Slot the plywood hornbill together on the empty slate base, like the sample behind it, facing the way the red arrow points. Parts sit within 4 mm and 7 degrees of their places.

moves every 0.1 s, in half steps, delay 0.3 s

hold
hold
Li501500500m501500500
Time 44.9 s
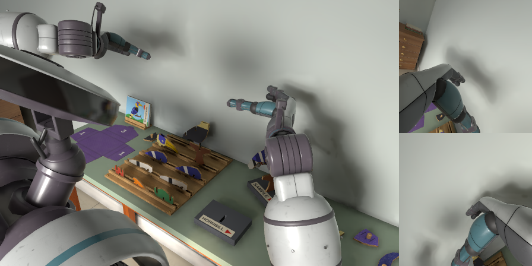C530 R539586447441502581581502559119t521486652i530630654m506630655e559679322 L451573506575545548557493418119t521513652i530370654m506370654e314563464

Li503500500m502500500
Li503500500m503500500
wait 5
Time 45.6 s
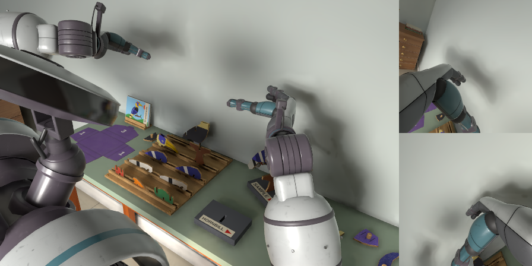C530 R539586447441502581581503559119t521486652i530630654m506630655e559679322 L451573506575545548557493418119t521514652i533371654m509370654e314563464

hold
Ri501500500m501500500
Ri503500500m502500500
Rm503500500
Ri502501500
hold
Ri501500500
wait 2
R500494500e494498506 L500494500
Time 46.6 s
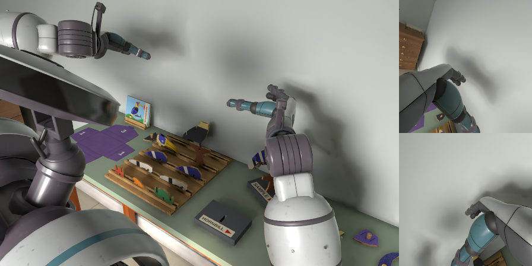C530 R539586447441502581581503559119t521486652i534630654m509630655e559679322 L451573506575545548557493418119t521514652i533371654m509370654e314563465

R499478498e485492514 L499478498e496472491
R499460498e481478519 L498462497e495448484
R498448497e482466521 L496450498e495434482
R499444498e485460521 L497444499500500500500e495430482
R500450500e486462516 L500450500e498434485
R501456502e486464511 L503456501e500438488
